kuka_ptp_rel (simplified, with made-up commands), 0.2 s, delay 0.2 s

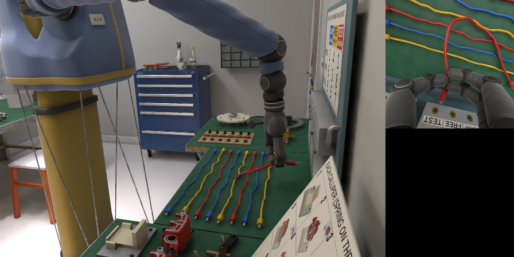R joints 91 23 -118 81 -60 1 39, 875 -121 91, 7 2 -100, -36 93 -1, 0, tips 0 -15 159, 15 5 160, -15 6 160. Torso joints 845. Base. Camera 1048 -1068 499, -42 86 -29, 90 43 -5

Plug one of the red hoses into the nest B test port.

PTP_REL {A1 -0.01, A2 -0.08, A3 0.01, A4 -0.33, A5 -0.01, A6 0.15, A7 -0.20}
GRIP(0.1)
